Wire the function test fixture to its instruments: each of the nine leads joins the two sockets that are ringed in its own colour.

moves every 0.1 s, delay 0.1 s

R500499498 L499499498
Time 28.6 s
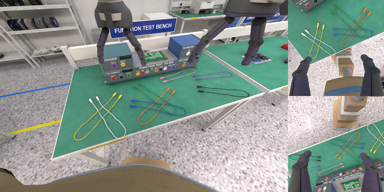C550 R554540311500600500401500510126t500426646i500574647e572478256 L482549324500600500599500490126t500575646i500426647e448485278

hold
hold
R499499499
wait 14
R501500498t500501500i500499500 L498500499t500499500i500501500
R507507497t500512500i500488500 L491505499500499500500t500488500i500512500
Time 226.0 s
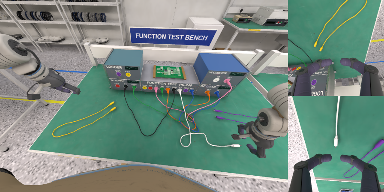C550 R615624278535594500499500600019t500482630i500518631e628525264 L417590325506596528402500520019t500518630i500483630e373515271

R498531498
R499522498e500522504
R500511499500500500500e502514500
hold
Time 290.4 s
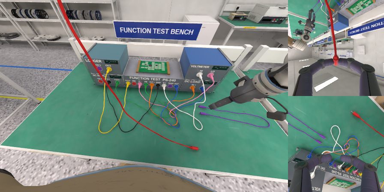C550 R570582301489596527408500462018t500482630i500517630e626516262 L484493296577531555441500581007t500512630i500488631e385496269

L492499498499500502500
L479499498498500504500
L465499499497501506500
L453499501496503508500e476517482
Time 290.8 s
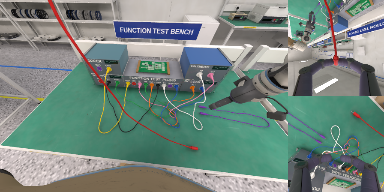C550 R570582301489596527408500462018t500482630i500517630e626516262 L480493295576534555441500581007t500512630i500488631e383497268

L444501504495506508500t500490494i500518488e472523480
L440503505496508505500t500488492i500521485e473527483
L437507507498511502500t500486491i500523483e473532481
L438511509500512500500t500484489i500525480
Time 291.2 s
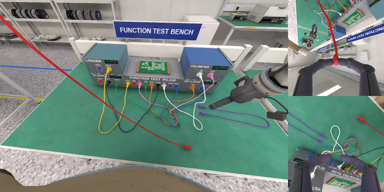C550 R570582301489596527408500462018t500482630i500517630e626516262 L459494297577544547448500586007t500512630i500488631e372507261

L440515512501512496500t500483487i500528477
L445520516502511493500t500482487i500529476
L449527519503509492500
L454533522504507492500
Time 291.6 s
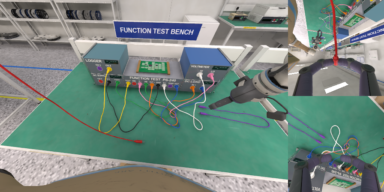C550 R570582301489596527408500462018t500482630i500517630e626516262 L434501302586539533464501593007t500512630i500488631e364522255

L464539523503504494500
L476544524501500499500
L486549524498497506500
L494554522496496512500
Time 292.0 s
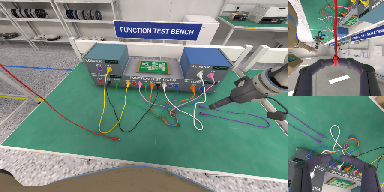C550 R570582301489596527408500462018t500482630i500517630e627516262 L418517312591529528471501596007t500512630i500488631e361533252

L499556519493493517500
L502556515491490522500
L504557514489486525500
L505556514487483526500
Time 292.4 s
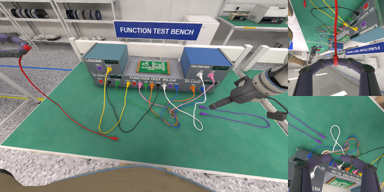C550 R570582301489596527408500462018t500482630i500517630e627516262 L416541321580551532462502592007t500512630i500488631e361535253

L507556515486480525500e506489517
L508555517487476521500e508487520
L509554520490472516500
L510554522492469510500
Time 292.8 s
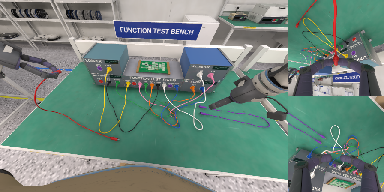C550 R570582301489596527408500462018t500482630i500517630e626516262 L417567328547581536437502577007t500512630i500488631e363532259

L511554524495468505500
L511554527498467501500
L511551529502469498500
L510550530504472497500
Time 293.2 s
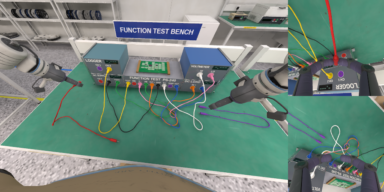C550 R570582301489596527408500462018t500482630i500517630e626516262 L420591339520588544409500542007t500512630i500488631e368531272

L509547530505478498500
L508541527505486499500
L507534524504492500500
L505525520
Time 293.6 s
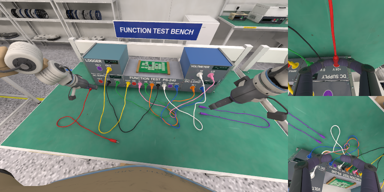C550 R570582301489596527408500462018t500482630i500517630e626516261 L424611352507585552401501512007t500512630i500488631e376537284

L503515514
L501506506501500500500
Lt500483488i500527479
Lt500486491i500523484
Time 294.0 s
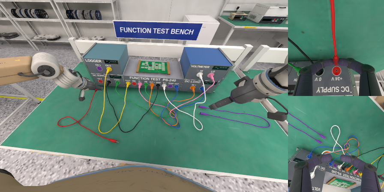C550 R570582301489596527408500462018t500482630i500517630e626516261 L425619358505584554400500509007t500512630i500488631e380541289

Lt500490493i500518488
Lt500492495i500515491
hold
L500498500i500515490
hold
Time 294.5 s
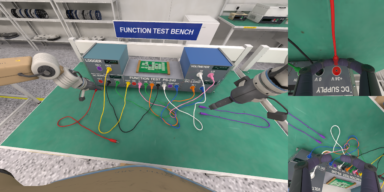C550 R570582301489596527408500462018t500482630i500517630e626516261 L425619358505584554400500509007t500512630i500488631e380541289

hold
hold
L501495506502501500500
L501492514504501500500
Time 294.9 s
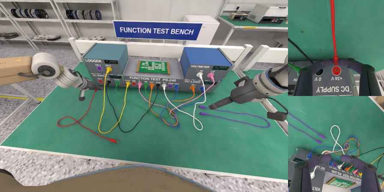C550 R570582301489596527408500462018t500482630i500517630e626516261 L425619358505584554400500509007t500512630i500488631e380541289

L502494517
L502498516
L502500513
L502500510
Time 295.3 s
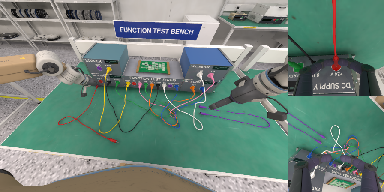C550 R570582301489596527408500462018t500482630i500517630e626516261 L426617365506582557401500510007t500512630i500488631e382542291

L501500508501500500500
L501499507
L500499506
L501498505
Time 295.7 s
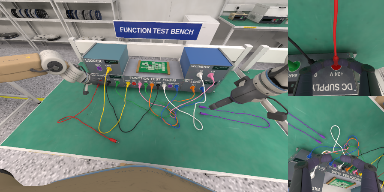C550 R570582301489596527408500462018t500482630i500517630e626516261 L426618369506582557401500510007t500512630i500488631e384542293

L501498505t500490493i500518488
L501498506t500488492i500520486
L501498506t500486490i500523483
L501497506t500484489i500525481
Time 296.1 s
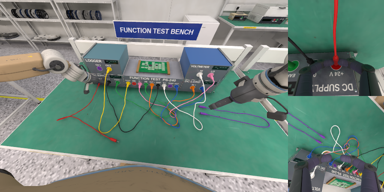C550 R570582301489596527408500462018t500482630i500517630e626516262 L426618371506582557401500510007t500512630i500488630e386543294

L501497507t500483488i500527478
L501497508t500482487i500529477
L501497509
L501498509
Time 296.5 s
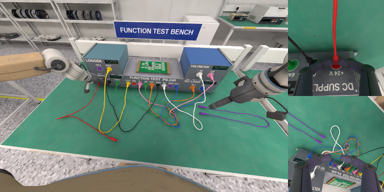C550 R570582301489596527408500462018t500482630i500517630e626516262 L426618373506582557401500510007t500512630i500488630e386543295

L501498506e505497504
L501499505
hold
L500500502
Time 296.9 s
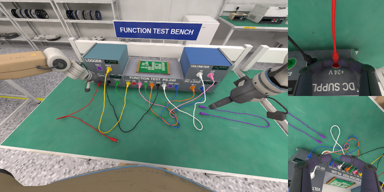C550 R570582301489596527408500462018t500482630i500517630e626516262 L427618374506582557401500510007t500512630i500488630e388542296

L500500499
L500499497
L500499496
hold
hold
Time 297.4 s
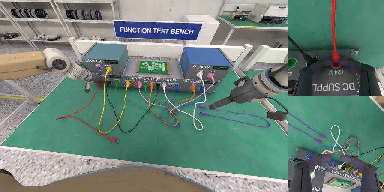C550 R570582301489596527408500462018t500482630i500517630e626516261 L427618374506582558400500510007t500512630i500488630e387542295

Lt500481485i500528478
Lt500485490i500522485
L500499499t500495497i500509496
L500498500t500501500i500499500
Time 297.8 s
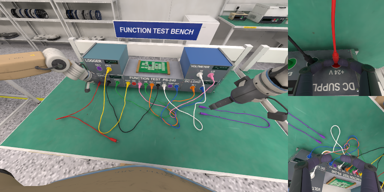C550 R570581300489596527408500462018t500482630i500517630e626516261 L427618373506582558400500510007t500512630i500488630e387542295

Lt500503500i500497500
L500499499t500505500i500495500
L500500493
L499501485
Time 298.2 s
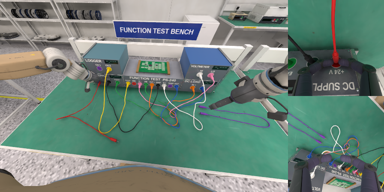C550 R570581301489596527408500462018t500482630i500517630e626516261 L427618374506582557401500510012t500515630i500486631e387542295

L498501481
L498501482
L499501489
hold
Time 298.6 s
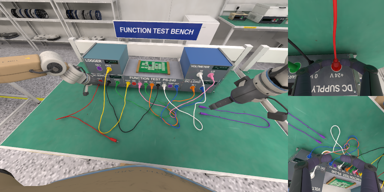C550 R570581300489596527408500462018t500482630i500517630e626516261 L426619367506582558401500510017t500517630i500484631e384542292

hold
hold
Lt500494500i500505500
hold
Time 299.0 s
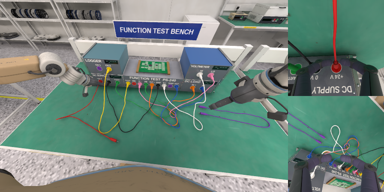C550 R570582301489596527408500462018t500482630i500517630e626516261 L426619367506582557400500510017t500517630i500484631e383543291

Lt500495500i500505500
Lt500499500
L501499499t500496497i500509495
Lt500491493i500516489
Lt500487490i500521484
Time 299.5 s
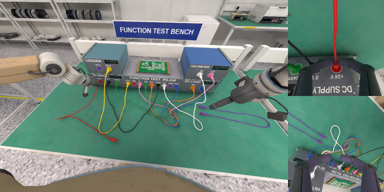C550 R570581301489596527408500462018t500482630i500517630e626516261 L426619367506582557401500510006t500511630i500489630e383542292

L500498499i500520486
Lt500487492i500521486
hold
Lt500485491i500523484
Lt500483489i500525481
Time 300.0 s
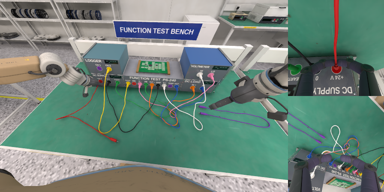C550 R570581301489596527408500462018t500482630i500517630e626516261 L426619366506582557401500510000t500509628i500492628e383543292

Li500526480
hold
hold
L500496501
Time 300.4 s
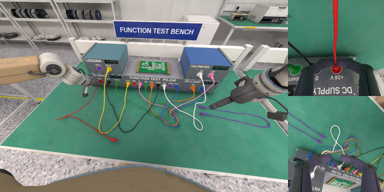C550 R570581301489596527408500462018t500482630i500517630e626516261 L426619366506582557401500510000t500508627i500492628e383543292

L500496503
L501497504
L501497506
L501497509
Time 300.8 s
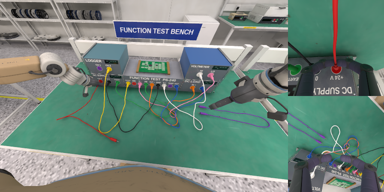C550 R570581301489596527408500462018t500482630i500517630e626516262 L426620367506582557401500510000t500507627i500492628e383543292

L501497511
L502496512t500485491i500525483
L502496512
L502496512
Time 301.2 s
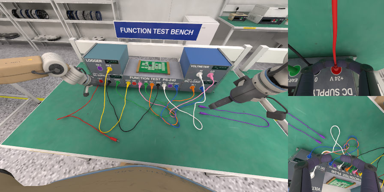C550 R570581301489596527408500461018t500482630i500517630e626516263 L426620368505582557401499511000t500507626i500492627e385543294

L502497512
L502496507
L501494503
L501494503
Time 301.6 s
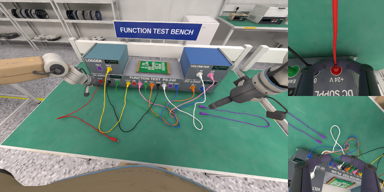C550 R570582301489596527408500462018t500482630i500517630e626516262 L426621369505582557401499510000t500507626i500493627e385544294

hold
hold
L501496502t500487492i500522485
L500498500t500496498i500511494
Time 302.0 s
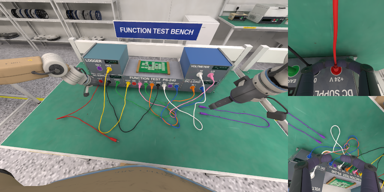C550 R570582301489596527408500462018t500482630i500517630e626516262 L426621368506582557401500510000t500507626i500493627e384543293

Lt500507502i500496501
L500498500t500510503i500490503
L500497500t500511503i500488503
L500495499i500489503
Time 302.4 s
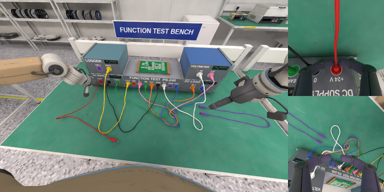C550 R570582301489596527408500462018t500482630i500517630e626516261 L426621368506582558400500510011t500515629i500487629e384544292

L501494498t500502501i500496501
L501494498i500500501
Li500502500
Lt500499500
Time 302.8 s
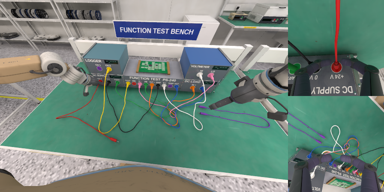C550 R570582301489596527408500462018t500482630i500517630e626516261 L426619368506582557401500510021t500519630i500481631e384543292

hold
hold
L500488494500501500500
L499478488499503501500
L498473480497508503500e492483491
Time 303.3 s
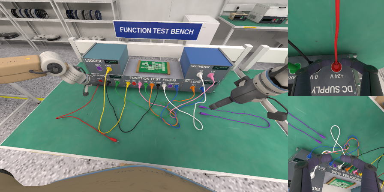C550 R570582300489596527408500462018t500482630i500517630e626516261 L426618367506582557401500510019t500518630i500482631e383542292

L497475471494515505500e489482488
L496478458492523507500e483483480
L495481447491529508500
L496484440491532507500
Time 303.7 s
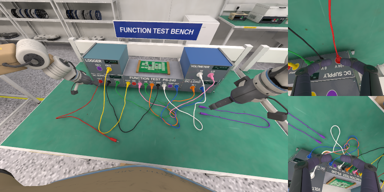C550 R570581300489596527408500462018t500482630i500517630e626516261 L425608355511586550405495531019t500518630i500482631e377535285

L499488437491534506500
L509492436492535505500
L520496440492536504500
L533501446493536502500
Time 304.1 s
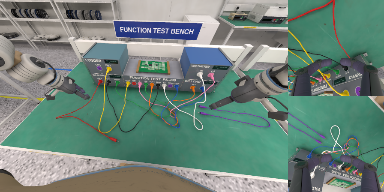C550 R570581301489596527408500462018t500482630i500517630e626516261 L425603330523592532430492571019t500518630i500482631e369533274

L543505452494536500500e511495515
L549507456495536498500e517495523
L550509459496536497500e519495527
L549512461497536495500
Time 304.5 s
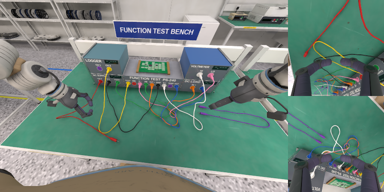C550 R570582301489596527408500462018t500482630i500517630e626516262 L441605310532594511474497596019t500518630i500482631e372532278

L545514463497534493500
L536516463498530492500
L526517462499525492500
L517515466499517494500
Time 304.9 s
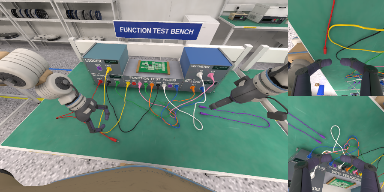C550 R570581301489596527408500462018t500482630i500517630e626516261 L459611294540591490521501598019t500518630i500482631e380534288

L511511474499509496500
L505505486
L502501495500501499500
hold
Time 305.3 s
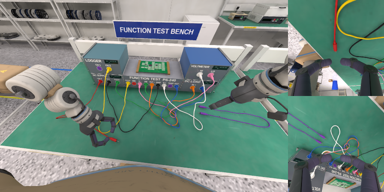C550 R570581301489596527408500462018t500482630i500517630e626516261 L465616283543589483537500593019t500518630i500482631e382539291

L500499499
L499501499
L496510500500499500500
L493520501500498500500
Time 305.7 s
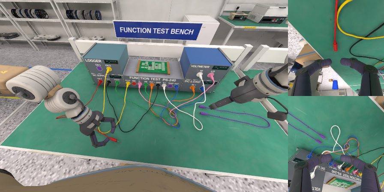C550 R570581301489596527408500462018t500482630i500517630e626516261 L465616283543589483538500593019t500518630i500482631e382539291

L493524501500498500500
L494524500500498500500
L496520499
L498515499
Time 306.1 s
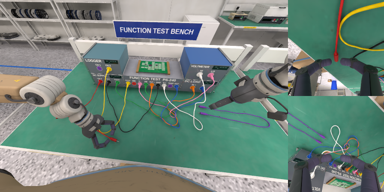C550 R570581301489596527408500462018t500482630i500517630e626516261 L462626283543588483535500594019t500518630i500482631e381546289

L500507499
hold
hold
Lt500497501i500504501
hold
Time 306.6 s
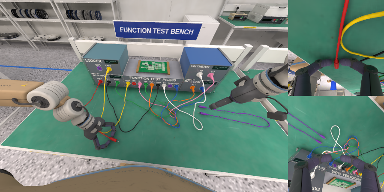C550 R570581301489596527408500462018t500482630i500517630e626516262 L462630284544588484535500594018t500518629i500483630e380548289

Lt500497501i500504501
Lt500497501i500504501
Li500504501
Lt500502500i500500501
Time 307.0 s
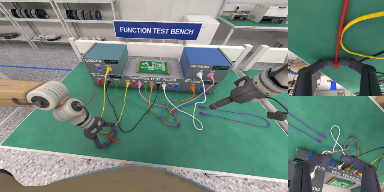C550 R570581301489596527408500462018t500482630i500517630e626516262 L462630284544588484535500594009t500514630i500488630e380548289

Lt500495497i500510494
Lt500488492i500520486
Lt500483488i500526480
L499500499
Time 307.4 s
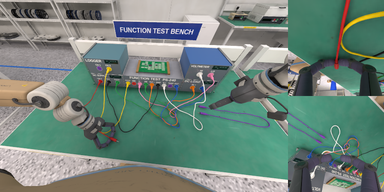C550 R570581301489596527408500462018t500482630i500517630e626516262 L462630284544589484535500594007t500513628i500489629e381548289

Lt500482488i500527480
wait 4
L500500499
L500499499
L500498499
L500493501
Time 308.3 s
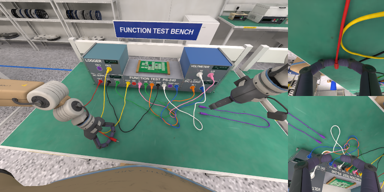C550 R570581301489596527408500462018t500482630i500517630e626516262 L462630284543589484535500594007t500513629i500489630e381548289

L500484504t500483489i500526481e501485502
L502476510500496501500t500487492i500521485e504481505
L504473516499490504500t500490494i500516489
L508468521498483506500t500492495i500513491
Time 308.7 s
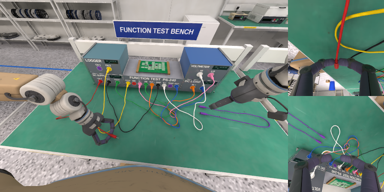C550 R570581301489596527408500462018t500482630i500517630e626516261 L462623287543589485531501595007t500513630i500490630e381544290

L513463525498476508500
L518464523498470509500t500490494i500516489
L520472518498467508500t500488492i500519487
L521481519499466507500t500486490i500521484
